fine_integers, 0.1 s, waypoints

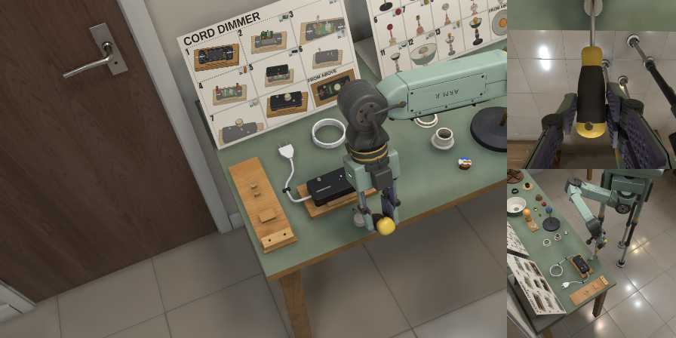R 512 -104 141, -24 25 -94, -72 -69 0, 32. Base. Camera 437 365 966, 35 -48 -80, -91 -40 -15
51233,-10392,14144,-27270,11581,4890,3218,0,0,0

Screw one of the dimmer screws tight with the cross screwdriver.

51447,-10618,14015,-27242,11657,4846,0,-13,-28,-2
